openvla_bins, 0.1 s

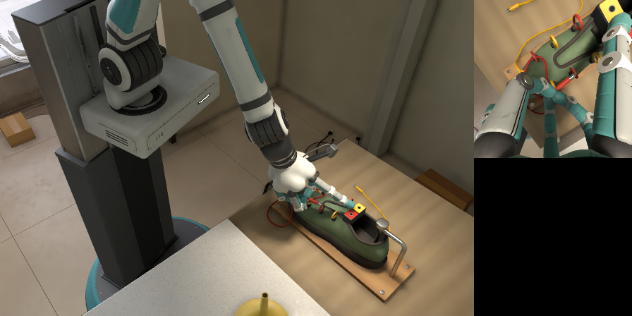R 160 96 967, 41 63 66, -66 70 -27, 0, tips 0 -7 135, 104 -34 137, 2 6 136, -8 2 137, -101 -33 138. Base. Camera 825, 0 -73 -69

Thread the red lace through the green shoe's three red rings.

127 126 127 128 128 128 1 128 128 128 128 128 128 128 128 128 128 128 128 128 128 128 128 128 128
